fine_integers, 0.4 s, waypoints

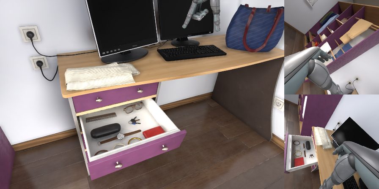R 474 -533 1011, 0 0 -100, 100 0 0, 81, tips 18 -13 147, 19 120 149, 7 53 97, -12 47 88, -25 45 91. L 665 366 969, 54 -84 -7, -84 -54 3, 114, tips 18 13 147, 25 -124 148, 5 -124 149, -15 -125 145, -33 -123 122. Camera 436 261 1169, 28 -78 -56, -94 -35 3
47381,-53297,101102,-22180,-22200,18,8115,1789,-1284,14693,1852,11962,14921,709,5258,9706,-1215,4739,8785,-2500,4477,9074,66503,36605,96898,16830,-8900,15479,11420,1790,1258,14702,2510,-12407,14843,473,-12447,14911,-1495,-12528,14465,-3342,-12295,12239

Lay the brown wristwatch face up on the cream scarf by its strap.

47422,-53294,100732,-22308,-22144,-69,7815,1795,-986,14792,1834,11699,14881,709,5158,8906,-1190,4797,7890,-2544,4611,7103,66507,36601,96893,16821,-8901,15491,11420,1790,1258,14702,2509,-12407,14843,473,-12447,14911,-1495,-12528,14465,-3342,-12295,12239
